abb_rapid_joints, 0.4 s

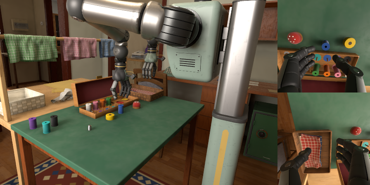R joints 124 56 -122 132 -76 12 73, 400 -269 171, -1 1 -100, 1 100 1, 69, tips 0 -44 145, 23 43 146, 0 43 147, -23 43 146. L joints 102 15 -109 113 -71 4 91, 430 28 97, 1 -1 -100, 9 100 0, 48, tips 0 33 145, 23 -32 147, 0 -32 147, -23 -32 147. Torso joints 715. Base. Camera -148 809 389, 49 -83 -27, -85 -52 4
T_ROB_R: MoveAbsJ [124.4,56.2,-121.9,132.1,-75.6,12.5,72.6], vmax, fine, tool0;
T_ROB_R: g_MoveTo 69.0;
T_ROB_R: Set_thumb [0.0,-44.1,144.8];
T_ROB_R: Set_index [23.0,42.6,146.3];
T_ROB_R: Set_middle [0.0,42.6,146.6];
T_ROB_R: Set_ring [-23.0,42.6,146.4];
T_ROB_L: MoveAbsJ [102.4,15.5,-109.0,112.7,-70.8,4.4,91.3], vmax, fine, tool0;
T_ROB_L: g_MoveTo 47.5;
T_ROB_L: Set_thumb [0.0,33.4,145.2];
T_ROB_L: Set_index [23.0,-31.8,146.6];
T_ROB_L: Set_middle [0.0,-31.8,146.6];
T_ROB_L: Set_ring [-23.0,-32.1,147.0];
Set_torso [714.7];
Set_base [0.0,0.0,0.0];

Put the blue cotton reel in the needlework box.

T_ROB_R: MoveAbsJ [124.4,56.2,-122.0,132.0,-75.6,12.4,72.6], vmax, fine, tool0;
T_ROB_R: g_MoveTo 69.7;
T_ROB_R: Set_thumb [0.0,-44.4,144.8];
T_ROB_R: Set_index [23.0,42.7,146.4];
T_ROB_R: Set_middle [0.0,42.7,146.6];
T_ROB_R: Set_ring [-23.0,42.7,146.4];
T_ROB_L: MoveAbsJ [101.1,16.9,-109.6,115.7,-70.6,2.2,92.6], vmax, fine, tool0;
T_ROB_L: g_MoveTo 48.1;
T_ROB_L: Set_thumb [0.0,33.9,145.2];
T_ROB_L: Set_index [23.0,-32.1,146.6];
T_ROB_L: Set_middle [0.0,-32.1,146.6];
T_ROB_L: Set_ring [-23.0,-32.4,147.0];
